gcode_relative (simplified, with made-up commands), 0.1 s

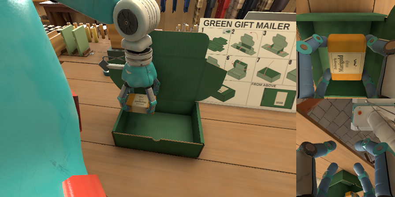R 329 -215 209, -1 20 -98, -71 69 15, 45, tips 0 -29 124, 29 0 123, 0 29 123, -29 0 123. L 277 328 111, -2 0 -100, -2 100 0, 74, tips 0 46 123, 41 0 123, 0 -42 123, -45 0 123. Base. Head 55 42. Camera 123 69 394, 43 61 -67, 82 -57 0

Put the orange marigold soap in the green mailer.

T1 G91 G1 X0.0 Y0.0 Z0.0 A0.0 B0.0 C0.0 S44.7
T2 G91 G1 X1.2 Y-0.2 Z-16.7 A0.0 B0.0 C0.0 S59.0
